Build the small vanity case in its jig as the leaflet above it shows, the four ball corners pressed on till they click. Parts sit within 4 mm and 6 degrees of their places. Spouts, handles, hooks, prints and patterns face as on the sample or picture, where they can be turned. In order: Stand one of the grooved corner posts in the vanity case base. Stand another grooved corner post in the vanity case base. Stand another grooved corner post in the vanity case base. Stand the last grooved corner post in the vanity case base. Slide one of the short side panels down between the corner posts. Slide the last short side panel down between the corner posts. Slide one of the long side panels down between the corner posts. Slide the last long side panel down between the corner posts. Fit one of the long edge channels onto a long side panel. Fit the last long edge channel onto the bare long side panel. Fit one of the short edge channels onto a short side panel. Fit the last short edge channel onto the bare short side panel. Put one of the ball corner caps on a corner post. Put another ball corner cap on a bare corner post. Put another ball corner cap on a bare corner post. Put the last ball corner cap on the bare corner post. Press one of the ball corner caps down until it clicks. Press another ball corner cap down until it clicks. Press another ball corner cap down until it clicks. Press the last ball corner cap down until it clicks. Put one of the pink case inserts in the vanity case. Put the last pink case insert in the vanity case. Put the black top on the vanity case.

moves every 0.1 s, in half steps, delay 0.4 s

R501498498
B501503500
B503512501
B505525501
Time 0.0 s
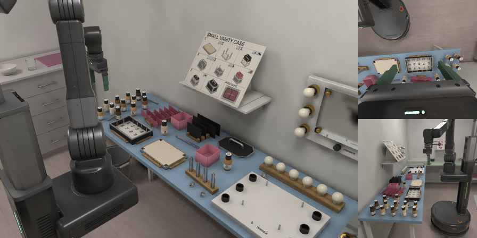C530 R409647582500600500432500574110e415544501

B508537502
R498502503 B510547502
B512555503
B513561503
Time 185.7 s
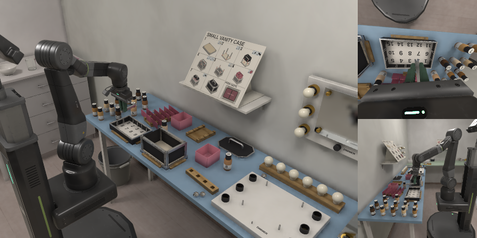C530 R429692608501599517421490561010e386591527

R565500424496508495500
R564502425496510495500
R563510427493510495500
R558518434495510497500
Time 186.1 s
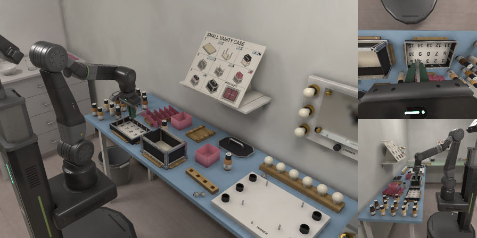C530 R445692590505599515426494567010e383591524

R542526454
R524528473
R510520490
R504508498498500499500
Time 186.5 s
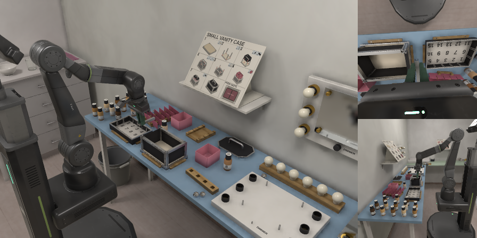C530 R458693574508599511430498572010e382591526

hold
hold
hold
hold
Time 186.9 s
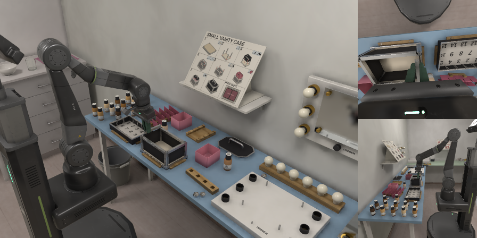C530 R464698567509599510432499574010e386591530

R499500502
hold
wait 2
R491504506505500493500
R486510510510500490500
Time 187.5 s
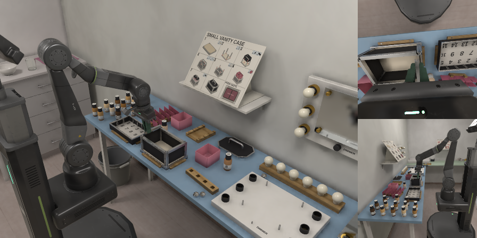C530 R464698567510599510432499573010e386591530

R488512506
R498512503
R500510500
R497506498
R497504498497500500500
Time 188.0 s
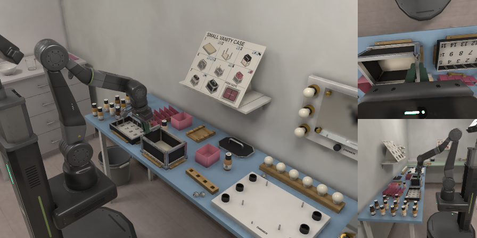C530 R462700568514598514432500574010e384591529

R498504499495500504500
R500506500494500505500
R502506501495500507500
R502504501
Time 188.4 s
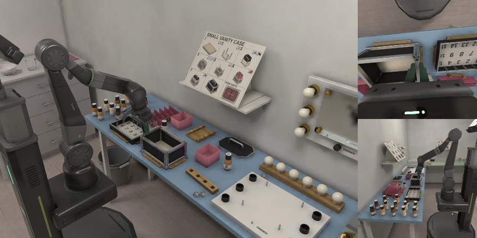C530 R462702568514598514432500573010e384591529

R500502500499500502500
hold
hold
R500502500500500500513
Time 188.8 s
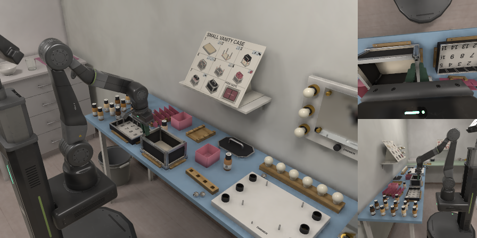C530 R462703568510599510432499573010e387591531

R500504500
R500504500
hold
hold
hold
